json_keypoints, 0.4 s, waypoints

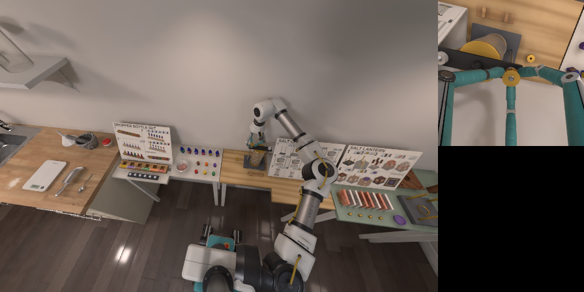R 648 -117 1102, 0 0 -100, 28 96 0, 22, tips 0 -17 198, 14 10 199, -15 8 198. Base. Camera 78 5 1875, 56 9 -82, 16 -99 0
{"arm": {"points": [647.0, -116.4, 1222.5, 641.7, -136.8, 1102.5, 653.5, -96.8, 1102.4], "thumb": [0.0, -17.5, 197.9], "index": [14.4, 9.5, 198.9], "middle": [-14.8, 8.5, 198.1]}, "base": [0.0, 0.0, 0.000]}

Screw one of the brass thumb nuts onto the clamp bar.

{"arm": {"points": [647.6, -116.0, 1222.5, 631.9, -134.1, 1102.5, 663.2, -98.5, 1102.4], "thumb": [0.0, -21.3, 198.2], "index": [17.5, 10.5, 199.2], "middle": [-16.9, 10.2, 198.3]}, "base": [0.0, 0.1, 0.000]}
